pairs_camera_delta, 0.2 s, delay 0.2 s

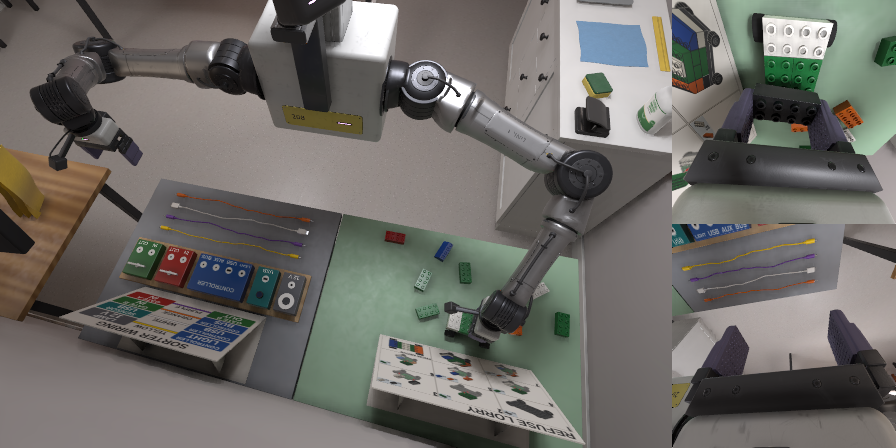R -526 -169 867, 7 43 90, -97 -18 16, 94. L 386 268 967, 7 42 90, 43 -83 35, 62. Camera 1110, -7 -42 -90

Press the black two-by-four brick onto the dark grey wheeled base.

R: position x=+0 y=+0 z=+0 rotation rx=+0.0 ry=+0.0 rz=+0.0 | L: position x=+44 y=+9 z=+2 rotation rx=-0.5 ry=-2.7 rz=-5.7 grip=-10
